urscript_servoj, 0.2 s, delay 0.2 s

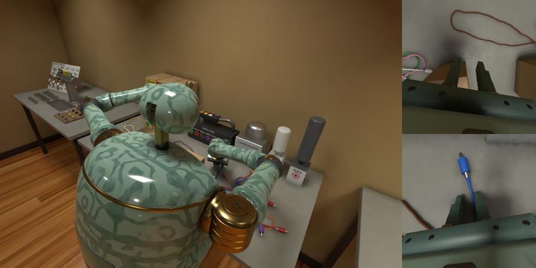R joints 96 3 -103 82 76 -77 96, 589 67 17, 49 13 -86, 29 -96 2, 22. L joints 128 79 -103 112 127 -102 46, 489 392 197, 23 -9 -97, -34 -94 0, 30. Torso joints 221. Base. Camera -185 -346 732, 70 50 -51, 60 -80 4
servoj([1.6789, 0.0534, -1.8045, 1.4351, 1.3199, -1.3434, 1.6739]) # right
rq_move(203) # right
servoj([2.2348, 1.3744, -1.7894, 1.9566, 2.2229, -1.7858, 0.7970]) # left
rq_move(187) # left
set_torso([0.221])
set_base([0.000, 0.000, 0.0000])

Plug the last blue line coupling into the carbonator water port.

servoj([1.7790, 0.0404, -1.7595, 1.4001, 1.5371, -1.4423, 1.6548]) # right
rq_move(200) # right
servoj([2.2340, 1.3747, -1.7897, 1.9562, 2.2221, -1.7847, 0.7958]) # left
set_base([0.000, 0.000, -0.0001])
